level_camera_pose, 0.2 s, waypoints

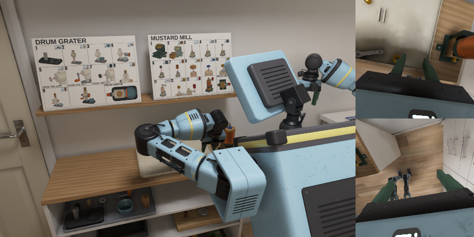R 627 400 1078, 0 100 0, 97 0 26, 110. L 145 588 969, -10 91 40, 97 0 25, 44. Base. Camera 674, 0 40 92, 100 1 0
R657600520500600500597500526110 L536647492490591540597500525044 B500500500

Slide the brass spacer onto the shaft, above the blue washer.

L528655488490592538597500525044
